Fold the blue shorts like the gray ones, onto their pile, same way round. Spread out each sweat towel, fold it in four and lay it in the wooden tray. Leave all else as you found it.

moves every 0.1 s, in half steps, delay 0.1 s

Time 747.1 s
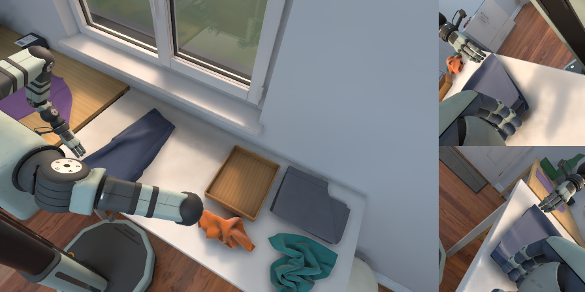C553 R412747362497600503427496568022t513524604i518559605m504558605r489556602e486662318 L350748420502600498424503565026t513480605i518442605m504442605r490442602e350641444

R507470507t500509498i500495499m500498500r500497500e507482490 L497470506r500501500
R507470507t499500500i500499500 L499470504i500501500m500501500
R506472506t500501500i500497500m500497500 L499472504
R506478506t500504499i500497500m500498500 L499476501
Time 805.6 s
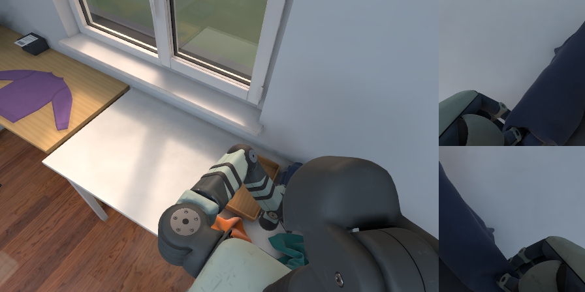C553 R629735339525584548532446578000t518539602i518553606m503550605r489545603e636674241 L579734365525584548455554429000t514457600i519450606m502457604r489459603e523652353

R490522479497502500500 L487526479496500501500
R490524479496502501500 L484526479
R490522482496500501500 L486522480497500503500
R491518483497500503500 L487520482497500503500
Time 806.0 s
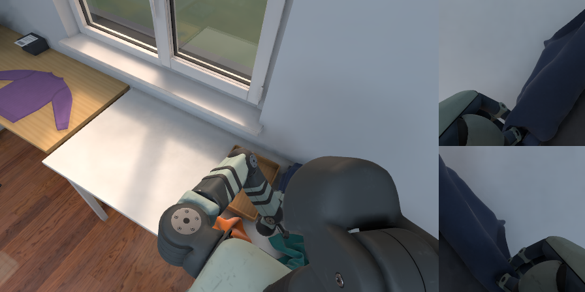C553 R627740335524586546533449579000t518539602i518553606m503550605r489545603e634676240 L577740361524585546455552428000t514457600i519450606m502457604r489459603e524656352

R494514486 L490516484496500501500
R494510489 L492512489
R496504493499500499500
hold
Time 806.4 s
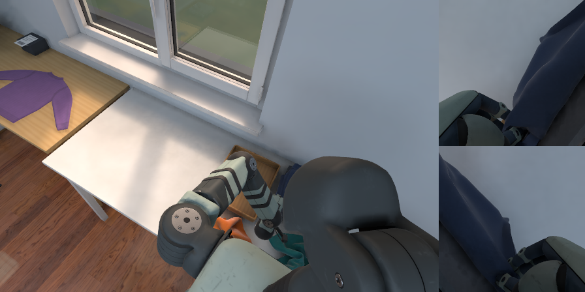C553 R626743333523586545534450580000t518539602i518553606m503550605r489546603e634677239 L576743359523586545454550427000t514457600i519450606m502457604r489459603e524659351

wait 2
R499500496 L496502496
R499500493500502500500 L494502494
R496500490 L493502493500502500500
R494502489e494506492 L493502490
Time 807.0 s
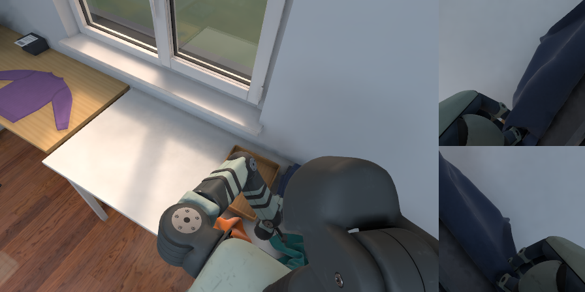C553 R626743332523586545534450580000t518539602i518553606m503550605r489546603e634677239 L576743358523586545454550427000t514457600i519450606m502457604r489459603e524659350

R496502487499502499500 L492502489499502501500
R494500486499504499500 L492504489499502501500
R493502484 L492504489500504500500
R493502484500502500500 L492504489
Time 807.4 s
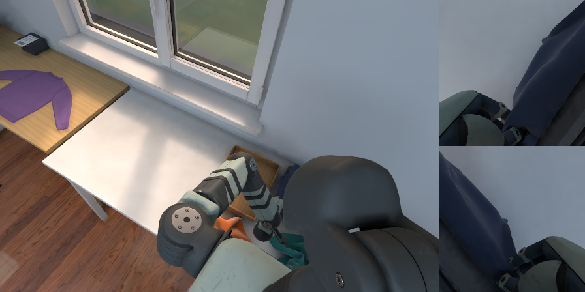C553 R625744330524587544535450579000t518539602i518553606m503550605r489546603e633678237 L575743357524586544453550427000t514457600i519450606m502457604r489459603e524659350

R494502486500502500500 L492504489
R494502489 L490504490499502501500
R494502489499502499500 L492504492
R496502490
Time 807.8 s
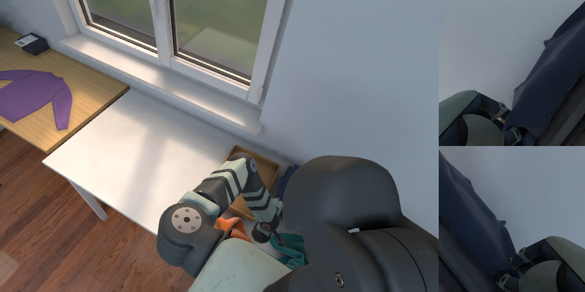C553 R624744328524587544536450579000t517539602i518553606m503550605r489546603e632679236 L574744355525586544452550428000t514457600i519450606m502457604r489459603e524659350

L494504494
R499502496500502500500
hold
hold
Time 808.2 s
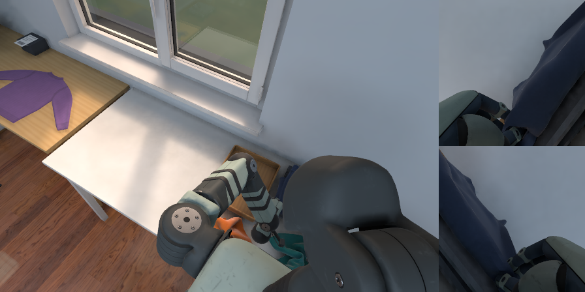C553 R623744327524586544536450579000t517539602i518553606m503550605r489546603e632679236 L574744355525586544452550428000t514457600i519450606m502457603r489459603e524659350

Rt501531479i498474488m500488495 Lt505472479i497528485m502509495
R499500496t500525485i499478491m500491496 Lt503479487i497523490m502506497r500499500
Rt499521488i499480492m501492497 Lt500497499i498512496m502500500r500495500
R499500496t498515493i500484495m501495498r500501499 L494502494t499514504i499500499m501493502r500490500
R499498496t497501499i502491498m501498500r500503499 L494500494t498513504i498504499m500496501r500494500
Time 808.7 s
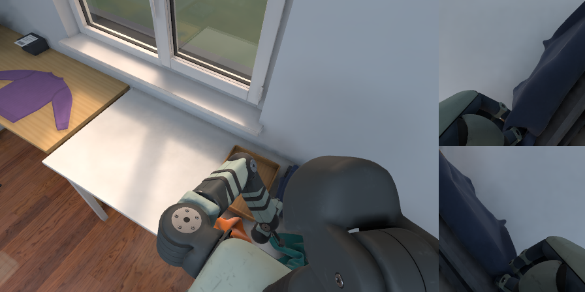C553 R623744327524587544537450578000t518539602i517553606m503550605r489546603e632679236 L574744355525586544452550428000t515457601i519449606m503456604r489456602e524659350

R496496496t494488501i499500499m500504500r500508500 L494500494t497518504i498501498m500492501r500494500
R496496496t494491501i499497499m500500501r500504500 L493498496t496516504i499503499m500495501r500499500
R496496496t494489501i500501499m500504500r500505500 L493498496t496520503i500498499m500495501r500496500
R496494496t496493501m500501501r500502500 L494498494t496516502i500499500m500499500r500498500
